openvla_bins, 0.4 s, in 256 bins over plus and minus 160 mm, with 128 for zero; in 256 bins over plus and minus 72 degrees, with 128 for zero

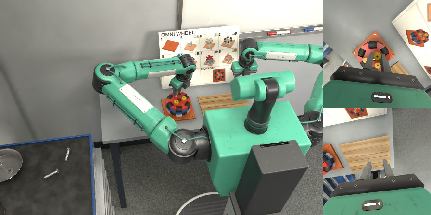R 381 -124 1693, -1 64 77, 99 -12 11, 35. L 74 -78 1703, -16 53 83, 67 -56 49, 21. Base. Camera 1362, 1 -65 -76

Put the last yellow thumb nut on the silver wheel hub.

128 128 128 128 128 128 81 128 130 131 128 128 128 21 128 128 128
